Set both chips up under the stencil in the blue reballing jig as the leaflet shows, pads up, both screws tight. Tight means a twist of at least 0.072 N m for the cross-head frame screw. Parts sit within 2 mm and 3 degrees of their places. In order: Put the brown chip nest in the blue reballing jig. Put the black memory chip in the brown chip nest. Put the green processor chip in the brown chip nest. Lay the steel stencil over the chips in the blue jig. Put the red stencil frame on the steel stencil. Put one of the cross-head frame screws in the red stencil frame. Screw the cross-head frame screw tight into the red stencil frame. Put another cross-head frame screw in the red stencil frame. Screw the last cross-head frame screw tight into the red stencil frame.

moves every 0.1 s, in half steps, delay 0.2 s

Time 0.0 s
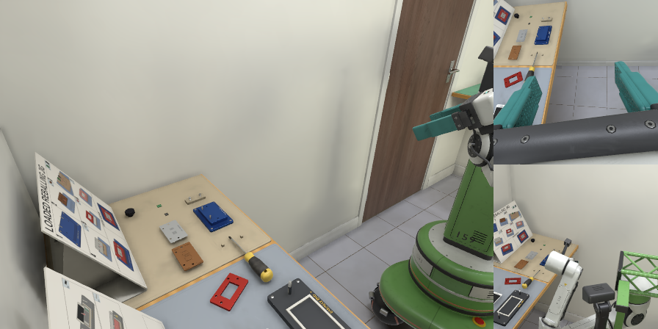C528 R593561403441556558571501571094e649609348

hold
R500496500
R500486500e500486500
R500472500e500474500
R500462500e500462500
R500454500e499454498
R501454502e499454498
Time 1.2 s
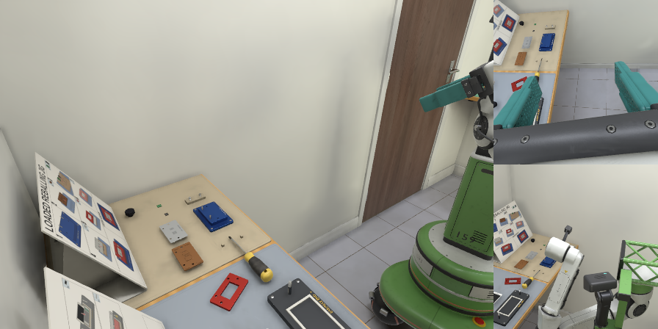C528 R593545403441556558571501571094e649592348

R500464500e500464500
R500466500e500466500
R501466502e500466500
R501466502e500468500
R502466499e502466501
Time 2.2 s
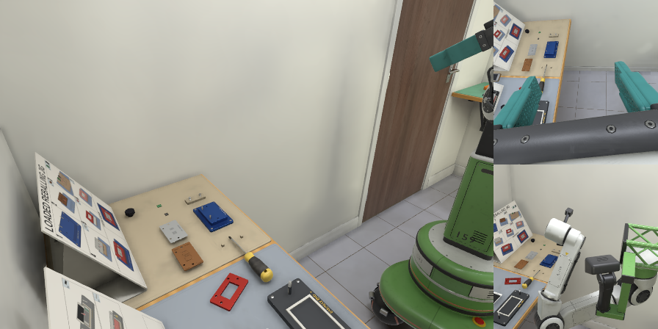C528 R593526403441556558571501571094e649573348

Re501490502
hold
R500498500
hold
hold
hold
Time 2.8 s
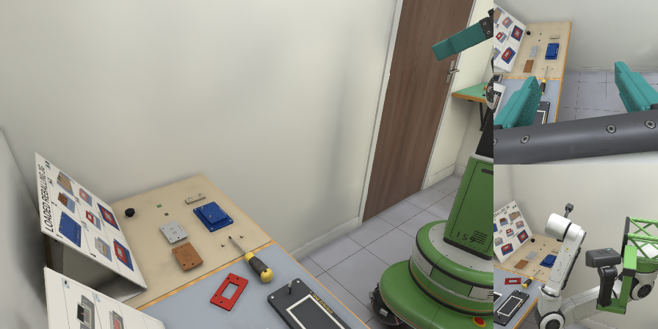C528 R593523403441556558571501571094e649570348

B503495500
B508486500
B514477500
B519468500
B524460501
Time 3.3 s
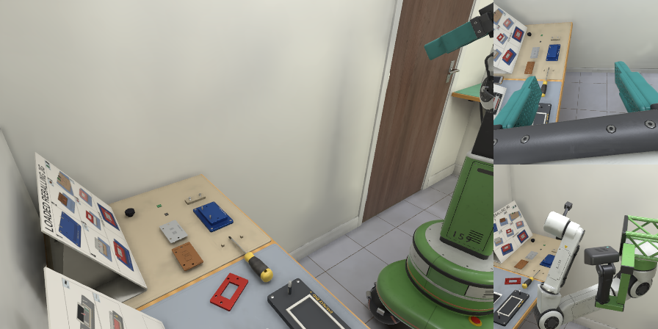C528 R586523405441556558571502571094e642570350

B528454501
B530449501
B531446501
B532446500
B531448500
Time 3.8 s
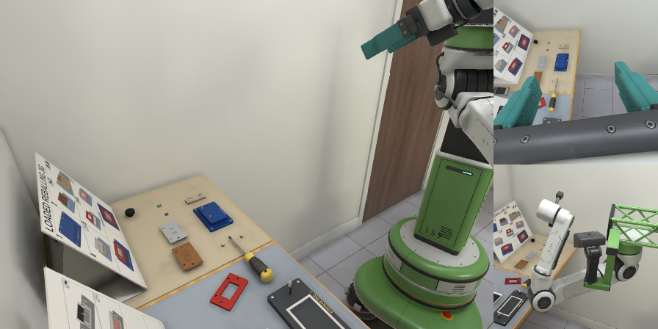C528 R557523412441556558570501571094e614570358

B529451500
B525457500
B521465501
B516474500
B509484500
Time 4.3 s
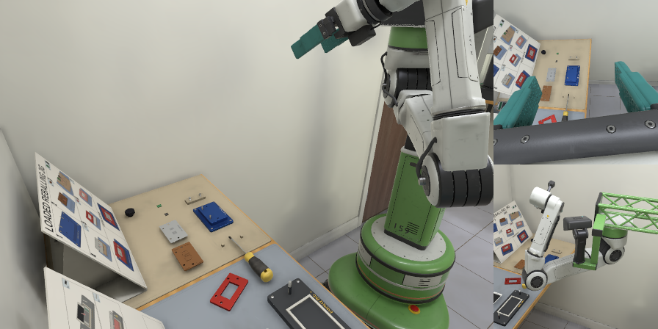C528 R529523420441556557570501571094e586570366

B504493500
hold
hold
hold
hold
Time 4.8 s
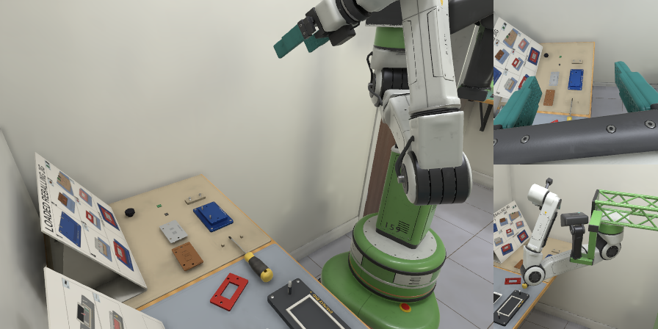C528 R524523421441556558570501571094e581570367

R500502500500500500476
R494510500e514504498
R485522498499502498500e524506498
R476540494e511526503
R465560493498502499500e499544511
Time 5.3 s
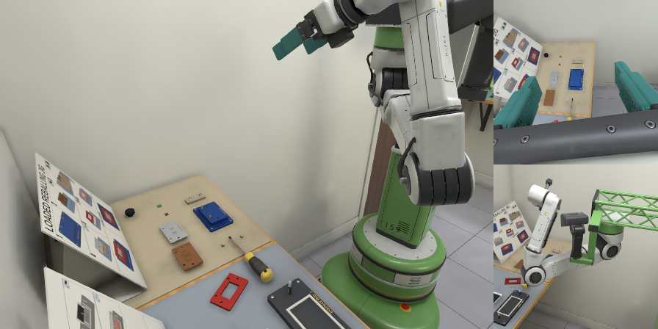C528 R523525421441557558571501571090e583571367

R454576492497504497500e509548512
R448584491497504495500e506552515
R445590490497504495500
R445592490497504497500
R445592490497504497500
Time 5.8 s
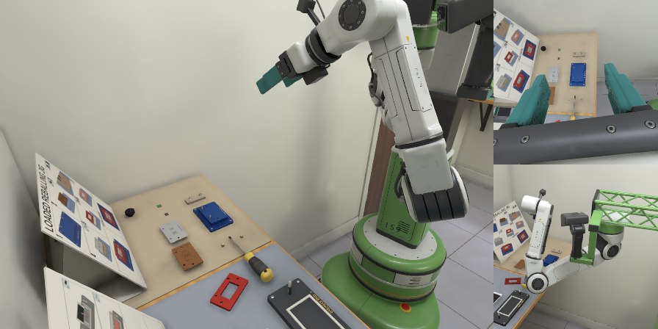C528 R510546418445560559573500568070e583585371

R445592490495504497500
R445590488495504497500
R445590488495504497500
R445592490495502495500
R445592490495502497500
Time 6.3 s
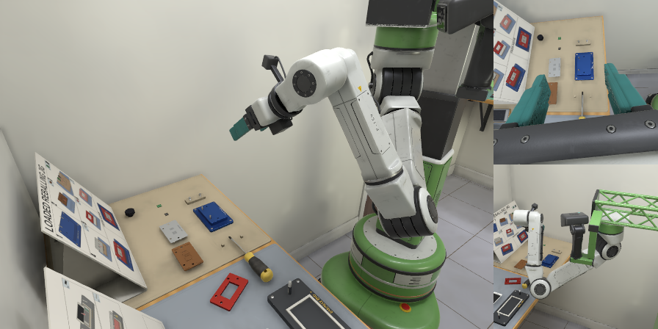C528 R495570415450563559576500565070e579600379

R445590488495504497500
R443590488495504497500
R445590488495504497500
R445590488495504497500e478524527
R445590488495502497500e476520525
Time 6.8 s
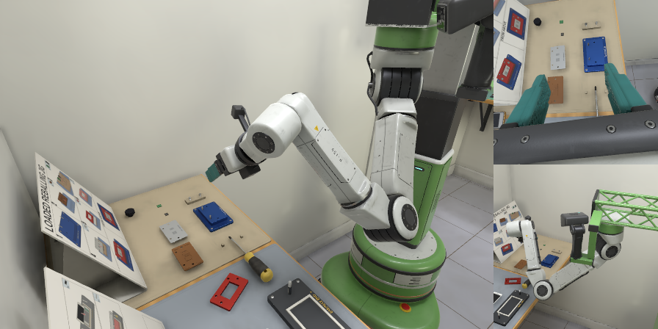C528 R480595412454567559579500561070e575609387

R444590490495502497500e475514521
R445590488495504497500e474506517
R445590488495504497500
R447588487495504497500
R451584488495504497500
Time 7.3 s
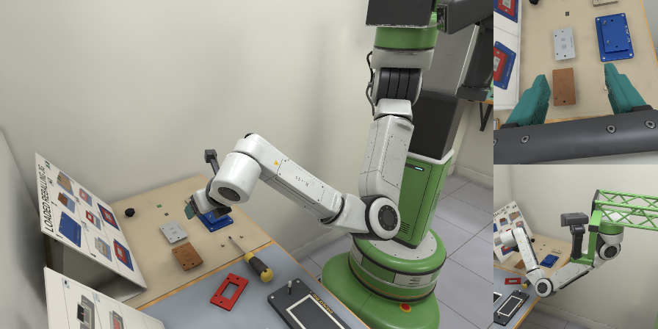C528 R466620409459571558582500558070e567612392

R462574490495504497500
R473562493493504498500
R484542496493502498500
R493526498496502499500
hold
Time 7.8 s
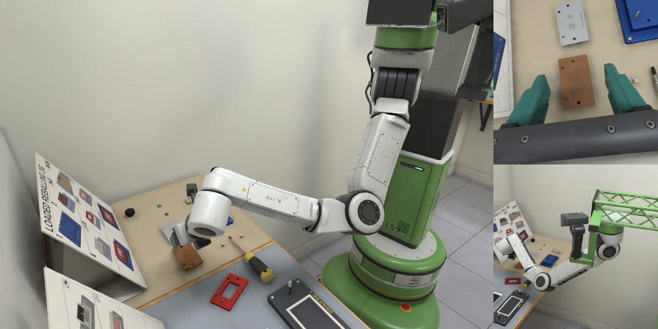C528 R457639407464574556584500554070e560610395

hold
hold
R500500500
R500502500
R497510505
R492518510
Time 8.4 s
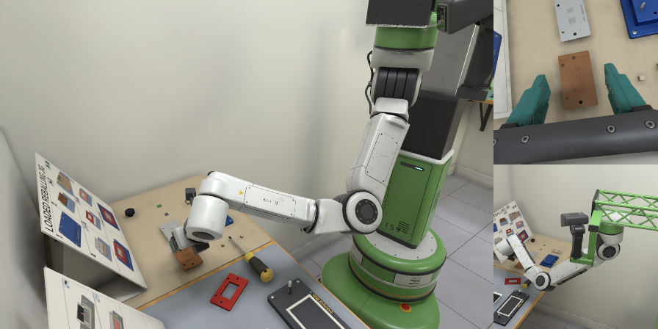C528 R456641407464575556584500554070e560610395

R487530514
R486538516500498500500
R489540513
R492534510
R497524505
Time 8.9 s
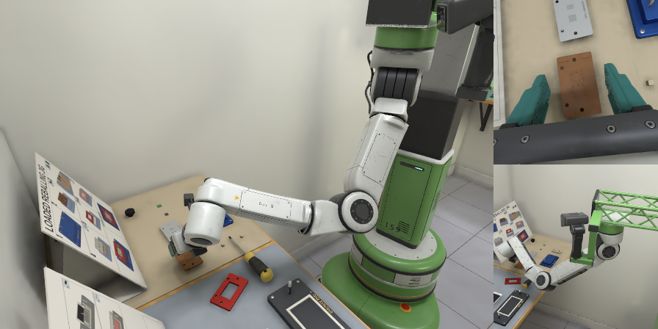C528 R454648410464575556584500554070e558612398

R499516502
hold
R500502500
R500498500500500500479
hold
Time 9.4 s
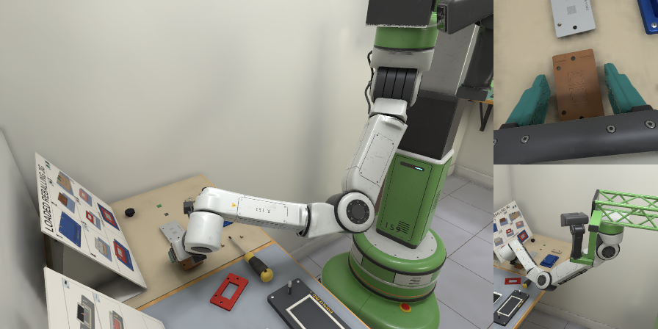C528 R453653411464575556584500554070e558613399

hold
hold
hold
hold
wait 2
R500500500500500500493
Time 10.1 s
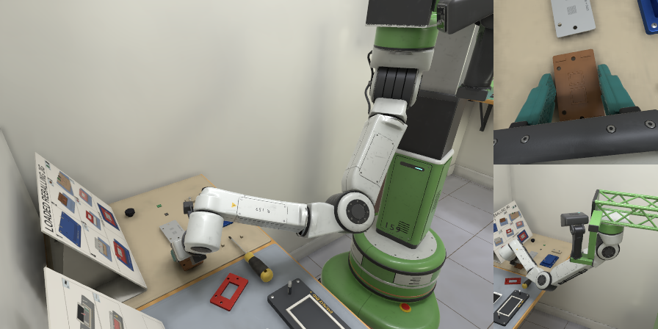C528 R453653411464575556584500554055e558613399

R500500500500500500504
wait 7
R501500502
R499500502
hold
hold
hold
R500494500
R500486500
R501474502
R501466504e502500499
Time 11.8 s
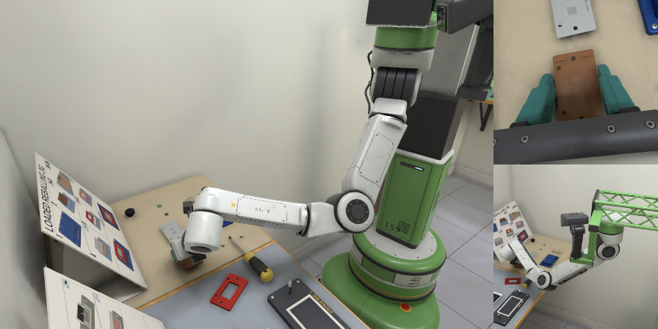C528 R453652411464575556584500554055e558613399

R506462515
R511464532
R516472554
R521482571
R527488584
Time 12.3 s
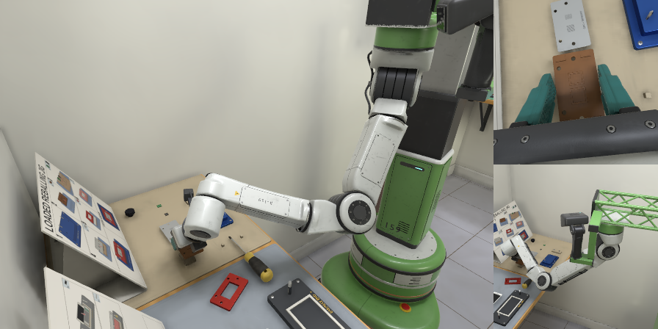C528 R454643416464575556584500555055e560615399

R529490592500500500500
R530490596
R529492594
R527498586e511532541
R523506577
